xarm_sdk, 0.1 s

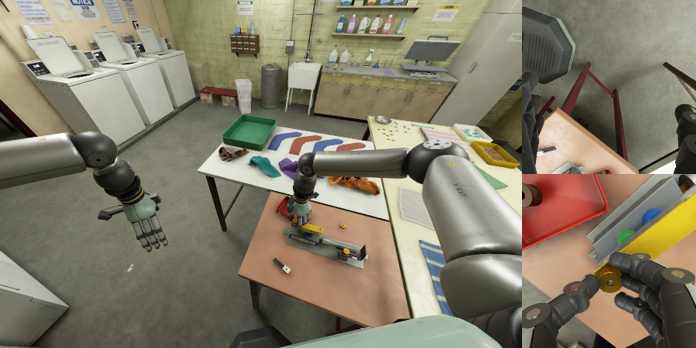R 527 -229 986, 0 0 -100, -90 -43 0, 19, tips 0 -18 144, 23 9 145, 0 19 147, -23 12 145. L 497 284 1132, 1 0 -100, 97 26 1, 126, tips 0 76 145, 23 -74 147, 0 -74 147, -23 -74 147. Base. Camera 138 -13 1654, 72 -12 -69, -16 -99 0
right.set_servo_cartesian([526.8, -229.4, 985.7, 180.0, 0.3, -64.7])
right.set_gripper_position(126)
right.move_thumb(0.0, -17.7, 144.2)
right.move_index(23.0, 9.5, 145.0)
right.move_middle(0.0, 18.7, 147.0)
right.move_ring(-23.0, 11.6, 145.0)
left.set_servo_cartesian([497.0, 284.0, 1132.0, 179.6, 0.4, 104.9])
left.set_gripper_position(850)
left.move_thumb(0.0, 75.7, 144.9)
left.move_index(23.0, -74.1, 146.5)
left.move_middle(0.0, -74.1, 146.5)
left.move_ring(-23.0, -74.1, 146.5)
base.move(0.0, 0.0, 0.0)

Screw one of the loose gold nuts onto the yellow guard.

right.set_servo_cartesian([526.1, -229.0, 985.8, 179.9, 0.3, -91.2])
right.set_gripper_position(25)
right.move_thumb(0.0, -13.7, 143.3)
right.move_index(23.0, 11.5, 146.0)
right.move_middle(0.0, 12.7, 145.0)
right.move_ring(-23.0, 12.3, 144.9)
left.set_servo_cartesian([497.0, 283.9, 1132.4, 179.6, 0.4, 104.9])
